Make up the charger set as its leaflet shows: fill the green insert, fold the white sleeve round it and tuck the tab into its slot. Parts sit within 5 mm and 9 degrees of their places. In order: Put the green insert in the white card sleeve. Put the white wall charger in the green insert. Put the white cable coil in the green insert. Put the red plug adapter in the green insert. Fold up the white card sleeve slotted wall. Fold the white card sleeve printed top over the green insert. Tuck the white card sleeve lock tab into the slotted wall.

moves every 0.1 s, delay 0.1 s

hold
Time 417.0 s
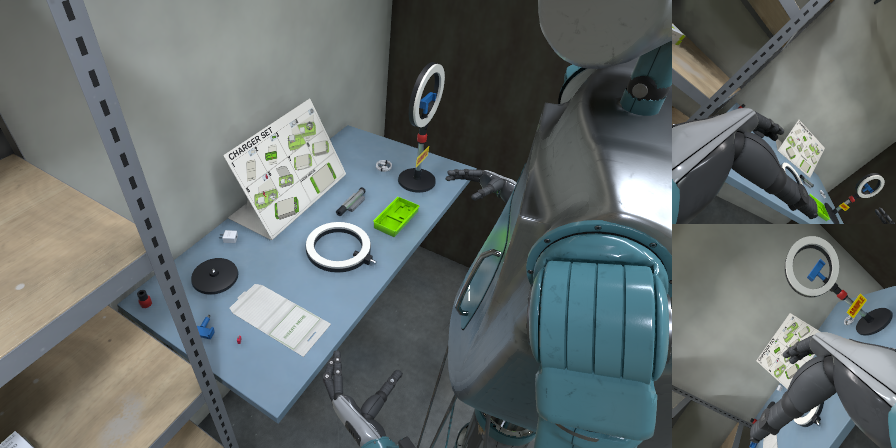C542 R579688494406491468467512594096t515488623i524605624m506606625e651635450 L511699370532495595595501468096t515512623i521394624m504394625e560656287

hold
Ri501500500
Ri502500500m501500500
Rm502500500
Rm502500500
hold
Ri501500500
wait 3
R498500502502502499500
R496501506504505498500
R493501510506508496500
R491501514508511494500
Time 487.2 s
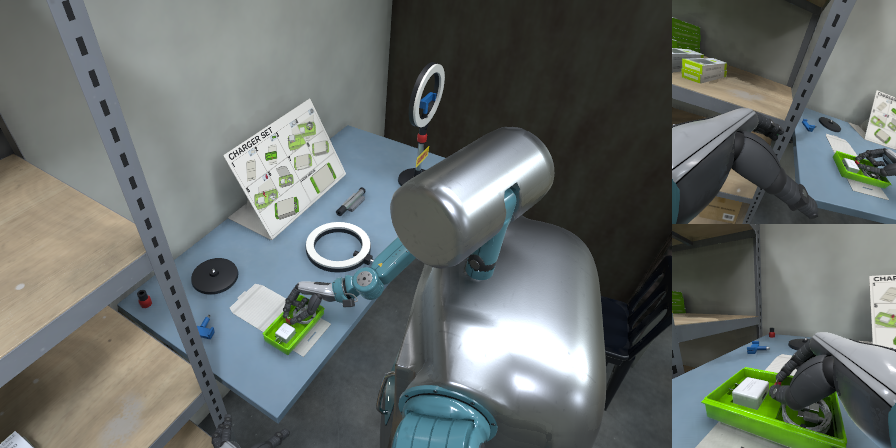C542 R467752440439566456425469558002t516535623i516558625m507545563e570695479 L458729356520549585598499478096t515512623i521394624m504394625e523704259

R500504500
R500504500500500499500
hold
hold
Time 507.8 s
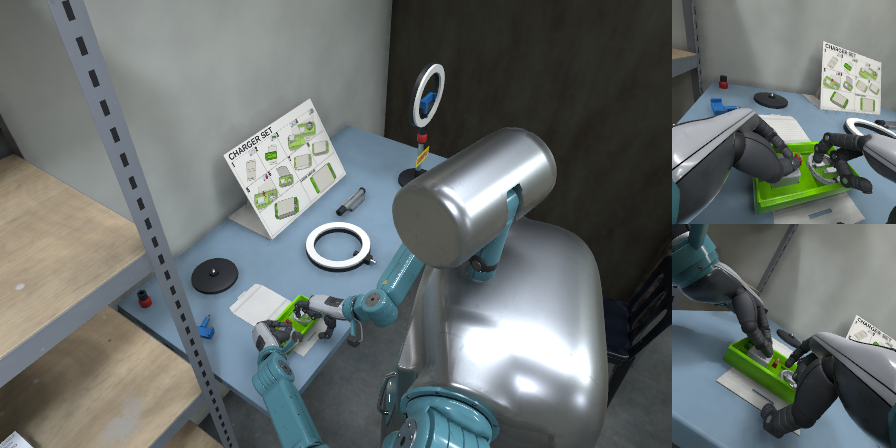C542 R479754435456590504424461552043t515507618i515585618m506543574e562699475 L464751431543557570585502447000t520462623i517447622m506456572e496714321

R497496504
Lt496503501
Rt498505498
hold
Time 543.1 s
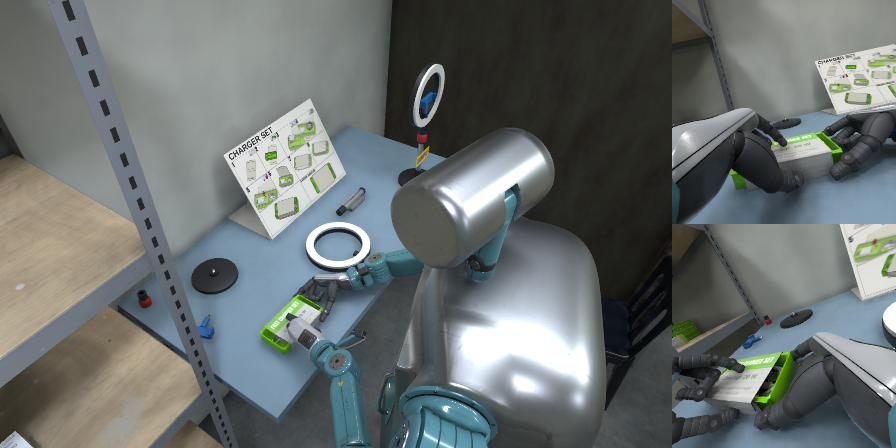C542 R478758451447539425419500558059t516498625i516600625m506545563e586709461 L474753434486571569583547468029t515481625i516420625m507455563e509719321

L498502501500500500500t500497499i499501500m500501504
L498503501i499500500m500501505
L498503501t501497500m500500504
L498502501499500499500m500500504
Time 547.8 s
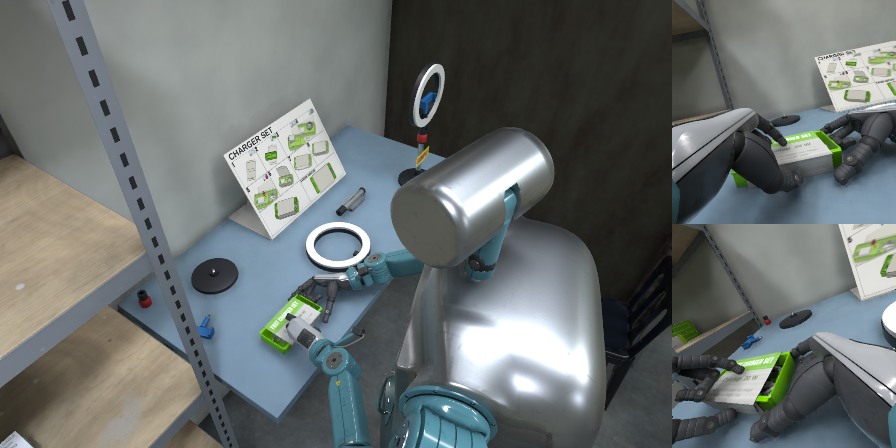C542 R478758451446539425419500558072t515488623i516606623m506543574e586709461 L475753433489573568584543467027t515479624i516418626m507456565e509719321

Lt500504500i499503500m500500504
Lm500500503
Lt500505500i499504499m500500506
R500500500500499500500 Lt500503500i499505499
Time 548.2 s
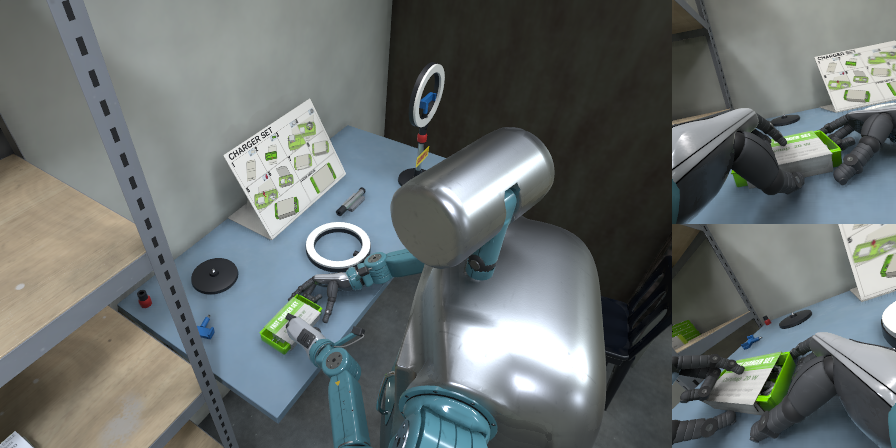C542 R478758451446539425419500558072t515488623i516606623m506544574e586709461 L475753433490573568584542467030t515482624i516418626m507456570e509719321

hold
R500500500500499500500 Li498506500
Li498507500
Li498508500
L500500500500500500500
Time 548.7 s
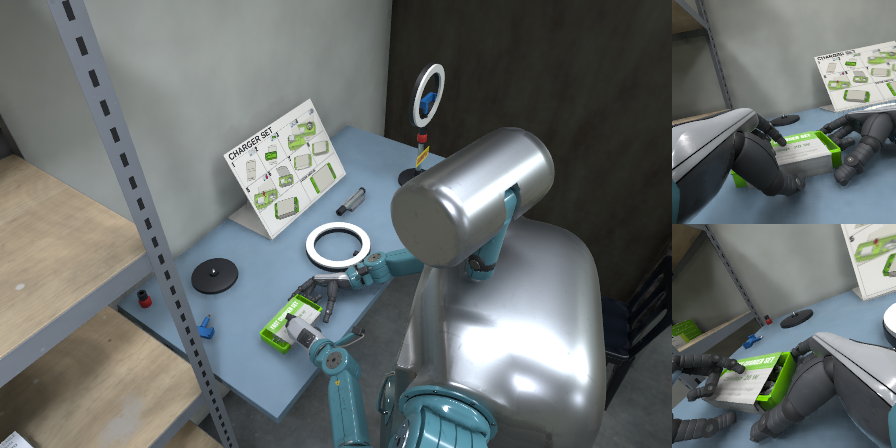C542 R478758451447539424418500557072t515488623i516606623m506544574e586709461 L475753434490573568584543467032t515484624i515418625m507456574e509719321

Li499509499
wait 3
Li501505500
hold
L501503499i501504500
L501504500
L502504500
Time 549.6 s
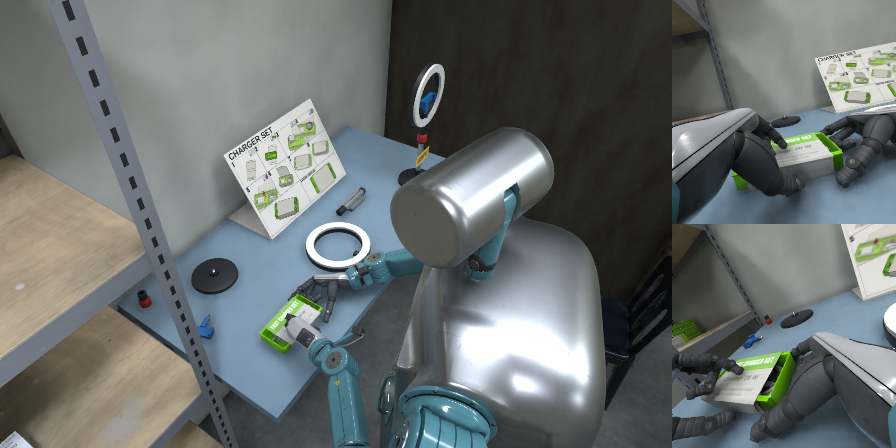C542 R478758451447539425418500557072t515488623i516606623m506544574e586709461 L475753433489573568584543467030t515485624i515423625m507456574e509719321

Li500503500
L501503500499500498500
L501503500
hold
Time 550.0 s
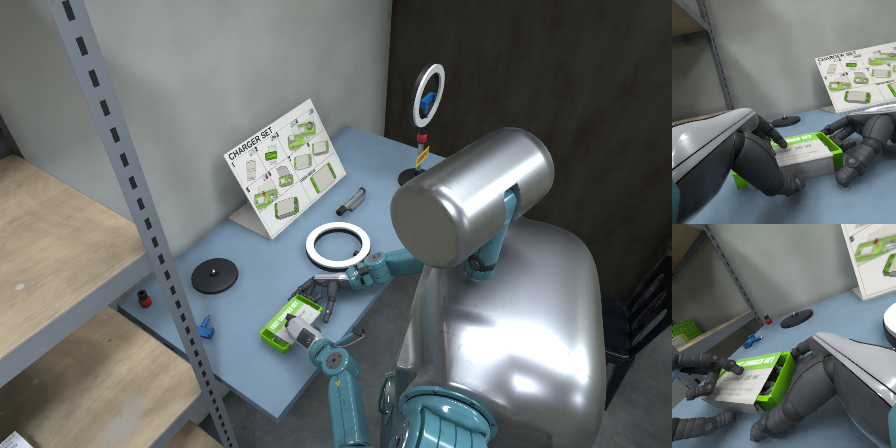C542 R478758451447539425418500557072t515488623i516606623m506544574e586709461 L475753433489573568584543467030t515485624i515422626m507456574e509719321

L500500500500500500500i500503499
hold
hold
Li501500500
hold
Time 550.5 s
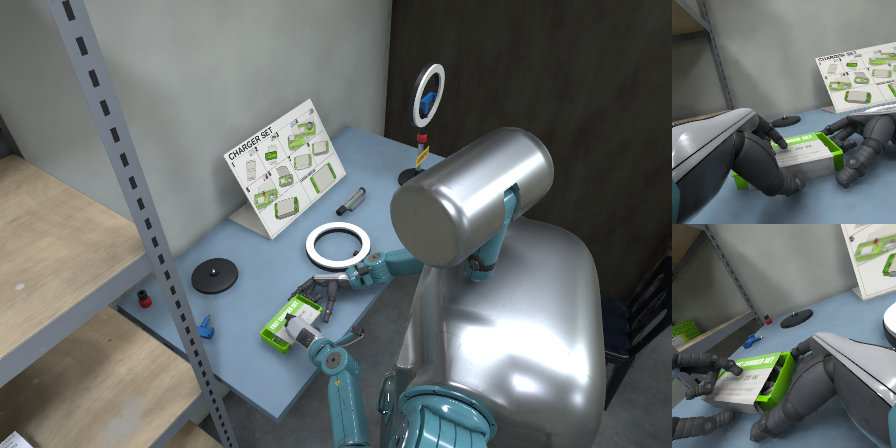C542 R478758451447539425418500557072t515488623i516606623m506544574e586709461 L475753433489573568584543467029t515485624i516424625m507456574e509719321

Li500499500
hold
Li499498500
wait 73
R503496504 L500490499t500506500i500494500
R506490509 L500479497500500499500t500511500i500488500
R508480512 L501471486500498495500t500516500i500484500
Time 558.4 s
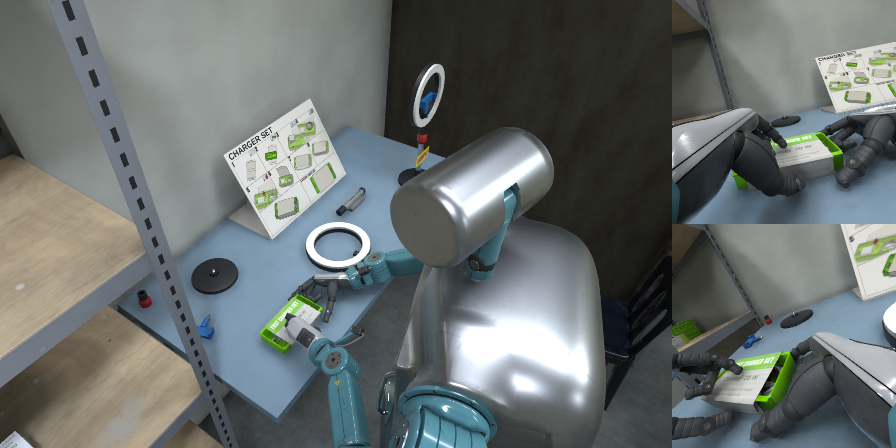C542 R479758451447539425418500557072t515488623i516606623m506544574e586708461 L475751433489573568584543467032t515486624i515421625m507456574e509719321

R508471512 L503469474499497491500t500518500i500483500e488500474
R508463512 L505468466499498489500t501517499i501487500e487499470
R508461512 L506468465499498489500t501512498i501489498e489498471
R507463510 L506469467499497489500e492497475
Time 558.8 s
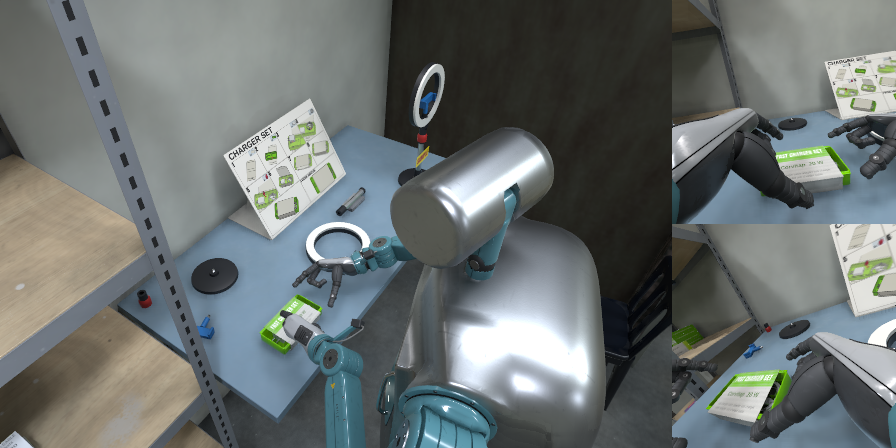C542 R482746457447539425418500558072t515488623i516606623m506544574e592700469 L476739424495574567589533470064t515507624i515400625m507456574e505719311

R505467508 L504473471499497490500i500498499
R503480504e506489506 L502484482499499494500t500501500
R501493502
hold
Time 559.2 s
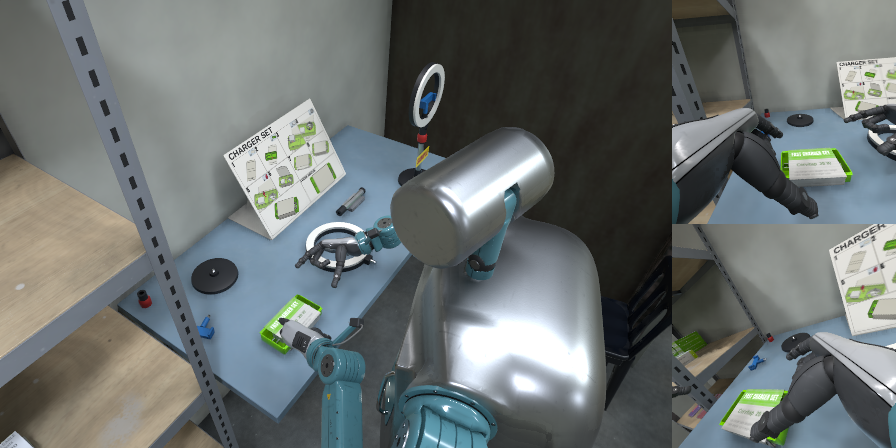C542 R484733460447539425418500557072t515488623i516606623m506544574e596690476 L478728412503575566594521472070t515513623i516398625m507456574e502718303

hold
hold
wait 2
L499499499
hold
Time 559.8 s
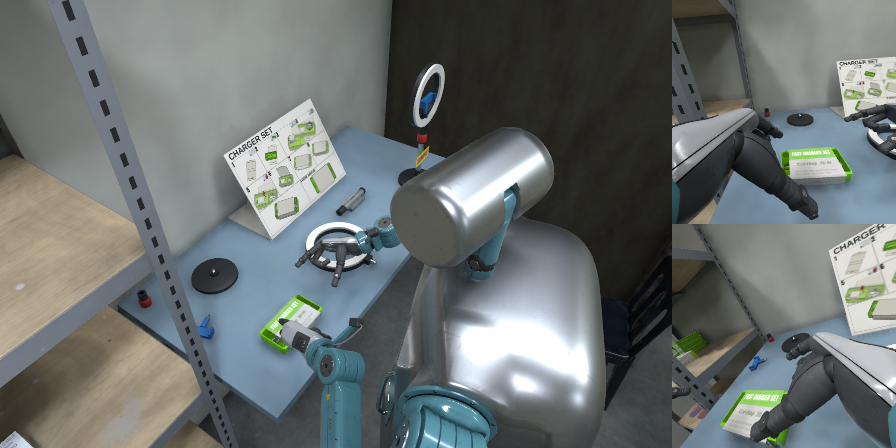C542 R484733460447539425418500557072t515488623i516606623m506544574e597691475 L478728412503575566594521472070t515513623i516399625m507456574e502718303

hold
hold
hold
hold
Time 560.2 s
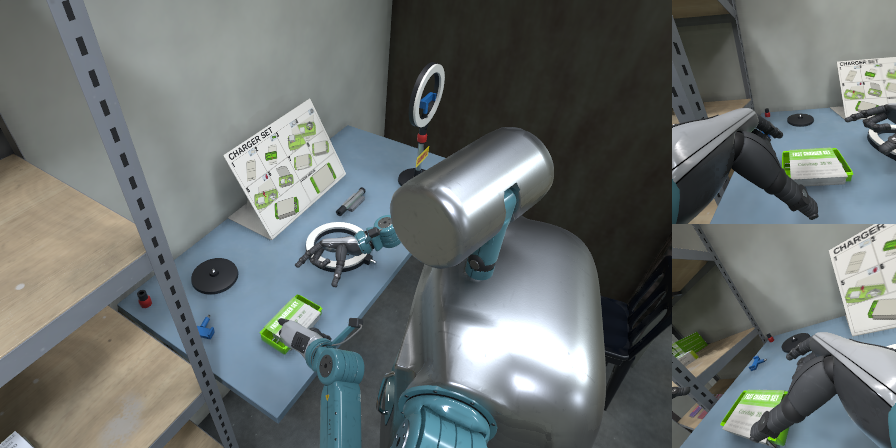C542 R484733460447539425418500557072t515488623i516606623m506544574e597691475 L478728412503575566594521472070t515513623i516399625m507456574e502717302

hold
hold
hold
hold
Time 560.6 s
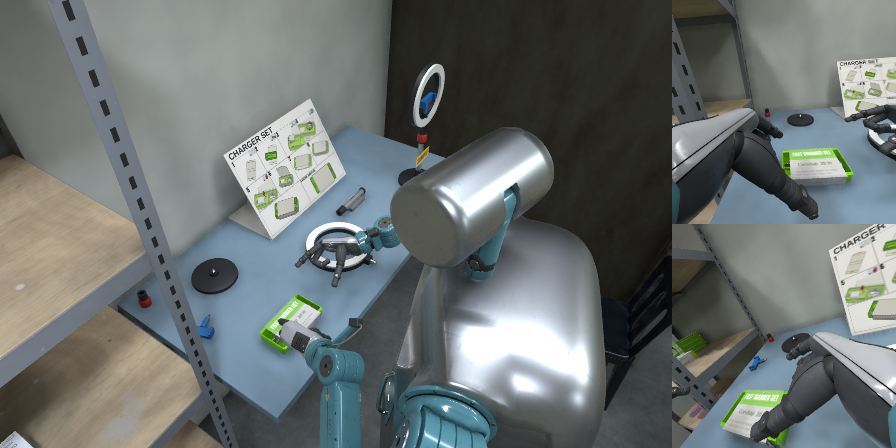C542 R484733460447539425418500557072t515488623i516606623m506544574e597691475 L478728412503575566594521472070t515513623i516399625m507456574e502717302

hold
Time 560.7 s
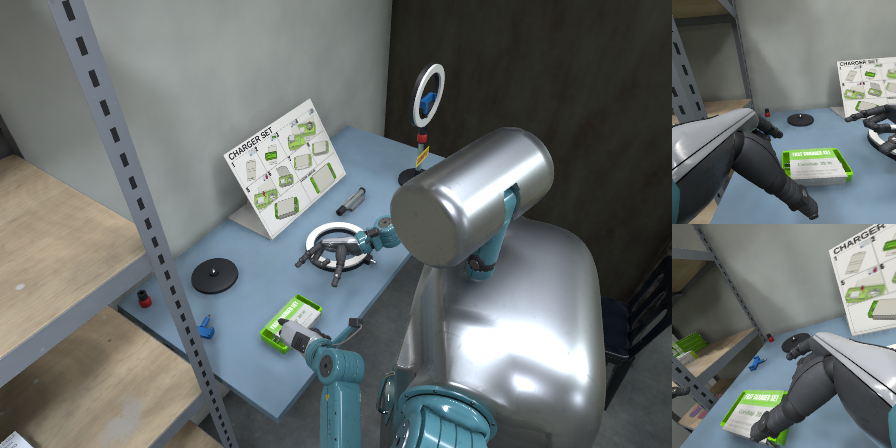C542 R484733460447539425418500557072t515488623i516606623m506544574e597691475 L478728412503575566594521472070t515513623i516399625m507456574e502717302

hold
hold
hold
hold
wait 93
done
